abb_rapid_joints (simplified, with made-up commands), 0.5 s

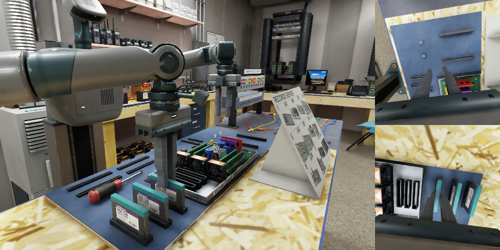R joints 89 29 -83 89 -91 96 -123, 662 -144 79, 0 0 -100, 5 -100 0, 16. L joints 118 61 -111 116 103 -88 -34, 517 356 139, 0 0 -100, 100 6 0, 33. Torso joints 630. Camera 993 -475 325, -61 75 -24, 78 63 0
T_ROB_R: MoveAbsJ [89.2,28.8,-83.2,88.6,-90.9,96.3,-123.3], v10, fine, tool0;
T_ROB_R: g_MoveTo 16.1;
T_ROB_L: MoveAbsJ [118.1,61.4,-110.9,116.3,103.2,-87.8,-34.3], v10, fine, tool0;
T_ROB_L: g_MoveTo 33.1;
Set_torso [630.4];

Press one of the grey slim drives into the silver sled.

T_ROB_R: MoveAbsJ [88.4,28.8,-83.5,88.7,-91.6,95.6,-123.3], v20, fine, tool0;
